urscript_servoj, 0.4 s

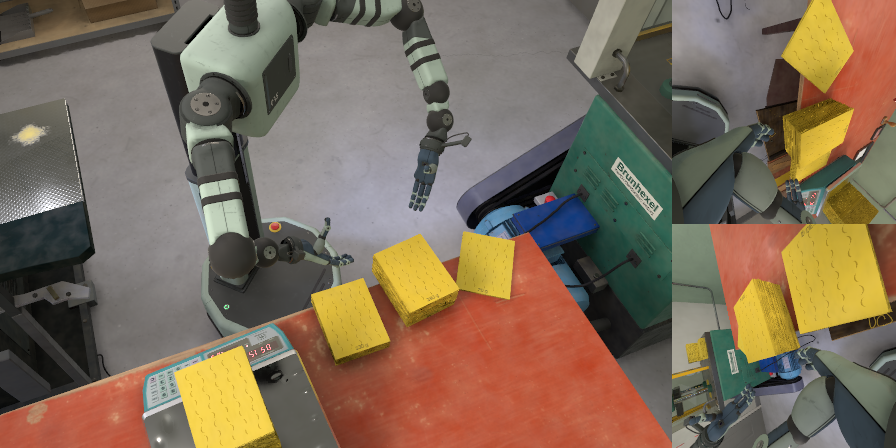R joints 80 51 6 120 -69 8 26, 358 -165 143, 47 86 19, 45 -5 -89, 81, tips 13 -31 88, 18 110 90, 4 110 91, -10 111 87. L joints 70 43 73 87 12 -30 52, 488 37 152, 4 -99 16, -4 16 99, 81, tips 13 31 89, 18 -110 90, 3 -111 91, -11 -111 88. Torso joints 839. Camera 666 -886 1352, -23 51 -83, 91 41 0
servoj([1.3898, 0.8896, 0.1110, 2.1003, -1.2107, 0.1311, 0.4607]) # right
rq_move(0) # right
set_thumb([0.013, -0.031, 0.088]) # right
set_index([0.018, 0.110, 0.090]) # right
set_middle([0.004, 0.110, 0.091]) # right
set_ring([-0.010, 0.111, 0.087]) # right
servoj([1.2304, 0.7587, 1.2796, 1.5258, 0.2018, -0.5189, 0.9128]) # left
rq_move(0) # left
set_thumb([0.013, 0.031, 0.089]) # left
set_index([0.018, -0.110, 0.090]) # left
set_middle([0.003, -0.111, 0.091]) # left
set_ring([-0.011, -0.111, 0.088]) # left
set_torso([0.839])

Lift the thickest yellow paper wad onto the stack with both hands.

servoj([0.9630, 0.8947, 0.5035, 1.9972, -1.2407, 0.2494, 0.5611]) # right
set_index([0.017, 0.110, 0.090]) # right
servoj([1.1391, 0.6600, 1.2628, 1.3675, 0.1560, -0.5435, 0.8875]) # left
set_middle([0.003, -0.110, 0.092]) # left
set_ring([-0.011, -0.111, 0.087]) # left
